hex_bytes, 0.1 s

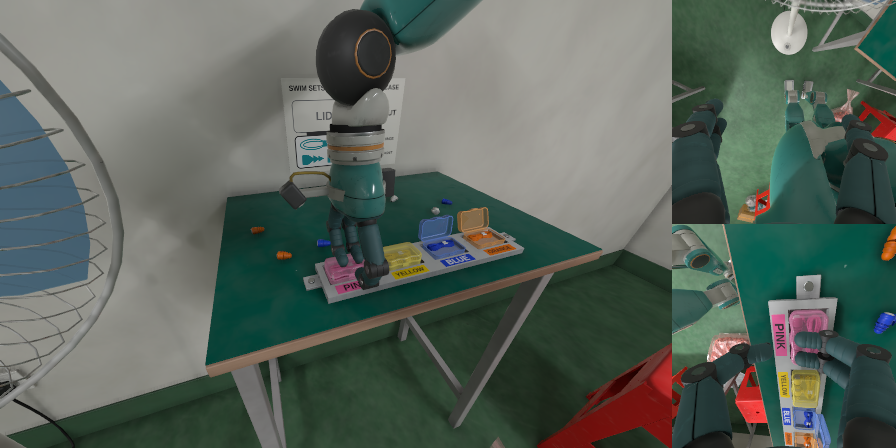R 26 219 243, 4 99 -10, -31 10 95, 21, tips 0 -20 129, 12 18 130, -12 18 130. L -227 -70 -103, 0 100 0, 70 0 71, 126, tips 0 75 145, 12 -74 147, -12 -74 147. Base. Head -45 31. Camera 248, 0 51 86, 100 0 0

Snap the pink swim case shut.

801803812800800800D3E800800800800800800800800800800800800800800800000800800800800800800800800800800800800800800
